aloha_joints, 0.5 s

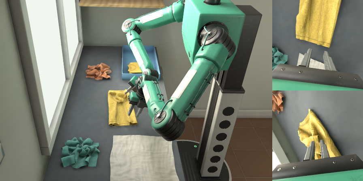R joints 65 18 -121 114 -157 97 45, 434 -90 833, 57 -26 -78, -73 27 -63, 16. L joints 47 44 -90 127 28 -84 3, 409 147 865, 32 0 -95, -94 -11 -32, 35. Torso joints 756. Base. Camera 460 1300 1782, -4 -83 -55, -100 3 3
[0.814, 0.760, -1.568, 2.209, 0.490, -1.464, 0.048, 0.32, 1.134, 0.319, -2.111, 1.986, -2.746, 1.700, 0.786, 0.14, 0.756, 0.000, 0.000, 0.000]

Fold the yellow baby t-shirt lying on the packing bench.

[0.807, 0.742, -1.575, 2.203, 0.493, -1.485, 0.053, 0.32, 1.170, 0.358, -2.040, 2.043, -2.604, 1.632, 0.706, 0.33, 0.756, 0.000, 0.000, 0.000]
